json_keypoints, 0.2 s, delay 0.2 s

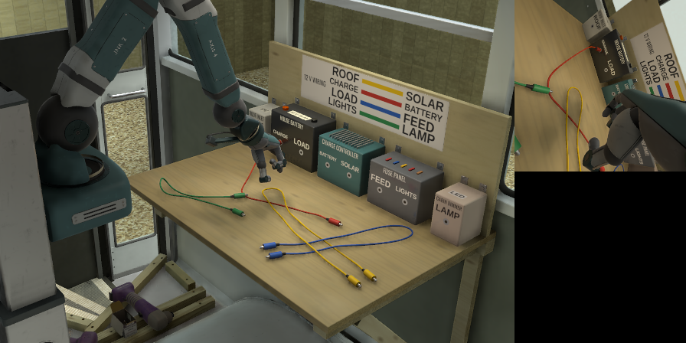R 548 -52 87, 12 -35 -93, 93 36 -1, 29, tips 16 17 108, 16 77 108, 6 44 74. Base. Camera -401 -1137 806, 57 69 -44, 78 -63 1
{"arm": {"points": [534.3, -10.9, 199.0, 525.7, -61.1, 87.6, 571.2, -43.8, 86.9], "thumb": [16.1, 16.9, 107.5], "index": [15.9, 77.4, 107.6], "middle": [6.1, 43.9, 74.4]}, "base": [0.0, 0.0, 0.000]}

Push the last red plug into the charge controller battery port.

{"arm": {"points": [564.8, -85.4, 178.1, 566.8, -155.2, 77.4, 612.8, -136.7, 77.7], "thumb": [16.1, 16.2, 107.3], "index": [15.7, 77.8, 107.5], "middle": [6.1, 43.9, 74.5]}, "base": [-0.1, 0.0, 0.000]}
